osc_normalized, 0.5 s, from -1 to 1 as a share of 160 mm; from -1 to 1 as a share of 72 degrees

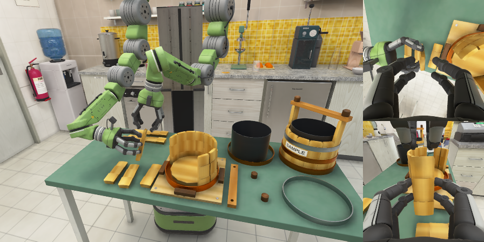R 468 -140 932, 0 96 -28, 100 0 1, 39, tips 18 -28 146, 18 27 146, -18 27 146, -18 -27 146. L 465 -104 1018, 0 -26 -97, 0 97 -26, 34, tips 19 25 147, 18 -25 147, -18 -25 147, -18 25 147. Base. Camera 1169 96 1370, -90 -8 -43, -7 100 -4

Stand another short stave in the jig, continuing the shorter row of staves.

[0.002, 0.018, 0.003, 0.008, 0.005, -0.001, 0.62, 0.000, 0.000, 0.000, 0.000, 0.000, 0.000, 0.000, 0.000, 0.000, 0.000, 0.000, 0.000, 0.000, -0.006, 0.002, 0.001, 0.003, 0.005, 0.46, 0.000, 0.000, 0.000, 0.000, 0.000, 0.000, 0.000, 0.000, 0.000, 0.000, 0.000, 0.000, 0.000, 0.000, 0.000]
